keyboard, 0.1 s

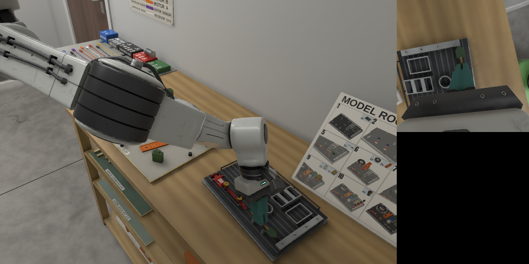R 174 585 426, 20 93 -32, -83 -1 -55, 3. Base. Camera 649, 2 60 80, 100 -3 0

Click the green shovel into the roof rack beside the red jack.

> x3
